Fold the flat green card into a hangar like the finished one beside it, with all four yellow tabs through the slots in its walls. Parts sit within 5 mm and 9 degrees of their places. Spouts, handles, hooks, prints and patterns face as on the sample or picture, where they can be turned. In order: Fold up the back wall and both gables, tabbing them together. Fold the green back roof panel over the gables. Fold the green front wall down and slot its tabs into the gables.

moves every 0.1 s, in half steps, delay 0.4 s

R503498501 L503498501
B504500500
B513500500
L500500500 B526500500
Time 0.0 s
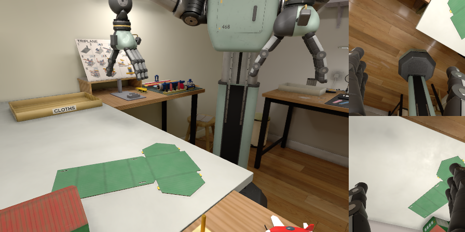C519 R458529443500600500591500459126t500425645i523574647m500574647r477574647e449433512 L572519379500600501409500540126t500576645i523426647m500426647r477426647e636424411

B535500500
B539500500
B536500500
B529500500
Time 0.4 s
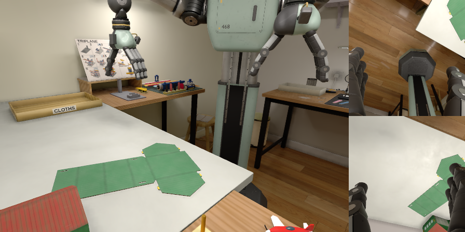C519 R455528437500600500591500459126t500425645i523574647m500574647r477574647e447433507 L570518373500600500409500541126t500576645i523426647m500426647r477426647e633424406

B517500500
hold
hold
hold
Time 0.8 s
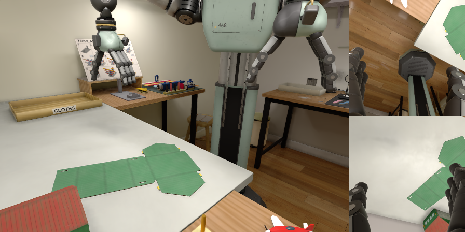C519 R448530422501600501591500459126t500425645i523574647m500574647r477574647e441433493 L563519358501600501409500540126t500576645i523426647m500426647r477426647e627423392

hold
hold
hold
R501498502
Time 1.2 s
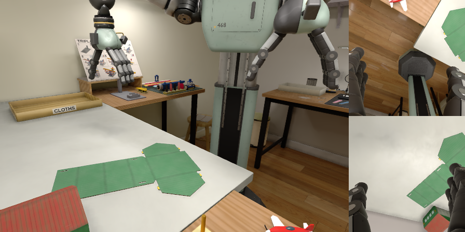C519 R449528423500600500591500459126t500425645i523574647m500574647r477574647e440433492 L564518360500600500409500541126t500576645i523426647m500426647r477426647e627423391

hold
hold
hold
R505510488497492499500t500502500i500498500m500498500r500498500 L488512511501496506500t500497500i500503500m500503500r500503500
